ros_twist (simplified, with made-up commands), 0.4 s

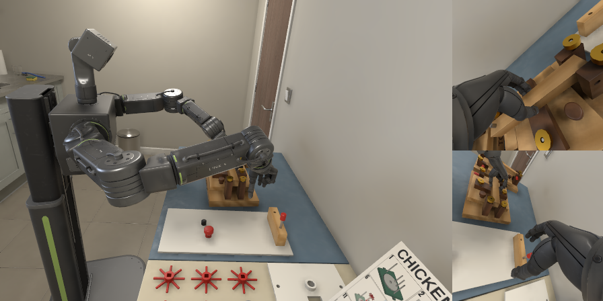R 540 -421 1072, 0 0 -100, 76 65 0, 66, tips 13 0 104, 20 78 105, 5 78 105, -8 33 56, -17 32 50. L 590 -88 957, -1 0 -100, -99 17 1, 23, tips 13 -21 104, 20 -56 105, 6 -56 105, -8 -36 47, -18 -35 43. Base. Camera 218 -985 1469, 32 85 -41, 95 -31 10

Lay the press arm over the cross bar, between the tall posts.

right_twist: {linear: {x: 0.000, y: 0.000, z: 0.000}, angular: {x: 0.00, y: 0.00, z: 0.00}}
right_gripper: {position: 0.066}
right_thumb: {thumb_x: 0.000, thumb_y: 0.000, thumb_z: 0.000}
right_index: {index_x: 0.000, index_y: 0.000, index_z: 0.000}
right_middle: {middle_x: 0.000, middle_y: 0.000, middle_z: 0.000}
right_ring: {ring_x: 0.000, ring_y: 0.000, ring_z: 0.000}
right_little: {little_x: 0.000, little_y: 0.000, little_z: 0.000}
left_twist: {linear: {x: -0.001, y: 0.001, z: -0.003}, angular: {x: 0.00, y: 0.00, z: 0.00}}
left_gripper: {position: 0.008}
left_thumb: {thumb_x: 0.000, thumb_y: 0.000, thumb_z: 0.000}
left_index: {index_x: 0.000, index_y: 0.000, index_z: 0.000}
left_middle: {middle_x: 0.000, middle_y: 0.000, middle_z: 0.000}
left_ring: {ring_x: 0.000, ring_y: 0.000, ring_z: 0.000}
left_little: {little_x: 0.000, little_y: 0.000, little_z: 0.000}
cmd_vel: {linear: {x: 0.000, y: 0.000}, angular: {z: 0.000}}
